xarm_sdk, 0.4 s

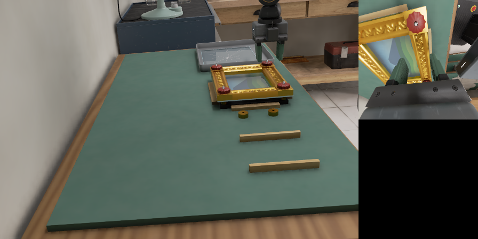R 456 -3 111, 0 0 -100, -96 -30 0, 51. Base. Camera 359 1165 448, 30 -86 -42, -95 -29 -8
arm.set_servo_cartesian([455.6, -2.5, 110.7, -179.9, 0.2, -72.8])
arm.set_gripper_position(463)
base.move(0.0, 0.0, 0.0)

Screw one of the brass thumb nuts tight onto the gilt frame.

arm.set_servo_cartesian([502.0, -79.7, 110.7, -179.9, 0.0, -72.8])
arm.set_gripper_position(438)
